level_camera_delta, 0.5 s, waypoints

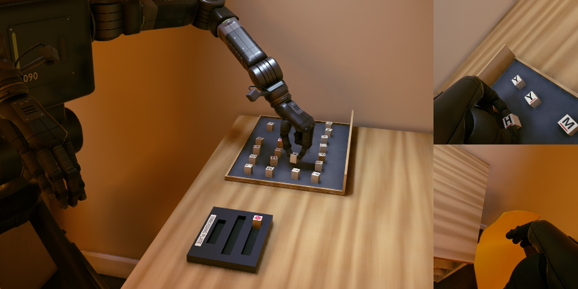R -252 374 697, 0 100 0, 81 0 -59, 96, tips 15 -12 123, 21 106 124, 4 106 125, -13 107 122, -28 104 102. L 206 568 1222, 0 100 0, -85 0 53, 5, tips 15 -32 124, 16 -60 125, 6 -44 69, -10 -40 61, -21 -40 55. Base. Camera 619, 0 41 91, 100 0 0

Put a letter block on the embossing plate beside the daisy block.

R500500499 L460475399501489500495t502485495i502513495m500500495r500499495l500499497 B500500500
